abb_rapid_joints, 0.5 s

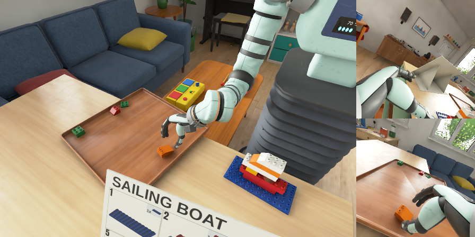R joints 15 5 2 103 9 -130 152, 439 -363 77, 36 -11 -93, -31 -95 -1, 44, tips 13 11 104, 18 68 105, 3 68 105. L joints 2 80 -45 106 24 39 96, 362 279 153, 10 -98 -16, -99 -11 5, 81, tips 13 10 103, 18 -89 104, 3 -89 105. Torso joints 288. Base. Camera 754 -138 549, -61 -38 -70, -53 85 0
T_ROB_R: MoveAbsJ [14.6,5.0,2.1,103.2,9.0,-129.6,151.7], vmax, fine, tool0;
T_ROB_R: g_MoveTo 44.0;
T_ROB_R: Set_thumb [12.7,11.0,104.1];
T_ROB_R: Set_index [17.8,67.6,105.1];
T_ROB_R: Set_middle [3.3,67.6,104.8];
T_ROB_L: MoveAbsJ [2.0,79.5,-44.8,106.5,24.1,39.2,96.3], vmax, fine, tool0;
T_ROB_L: g_MoveTo 80.6;
T_ROB_L: Set_thumb [12.7,10.3,103.3];
T_ROB_L: Set_index [17.8,-89.0,104.3];
T_ROB_L: Set_middle [3.4,-89.5,105.3];
Set_torso [287.5];
Set_base [0.0,0.0,0.0];

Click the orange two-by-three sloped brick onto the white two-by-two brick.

T_ROB_R: MoveAbsJ [16.2,5.8,4.3,96.4,6.9,-126.5,154.8], vmax, fine, tool0;
T_ROB_R: Set_thumb [12.8,10.7,104.1];
T_ROB_R: Set_index [18.1,67.2,105.1];
T_ROB_R: Set_middle [3.4,67.1,104.7];
T_ROB_L: MoveAbsJ [2.0,79.5,-44.8,106.5,24.1,39.3,96.3], vmax, fine, tool0;
Set_base [0.0,-0.1,0.0];
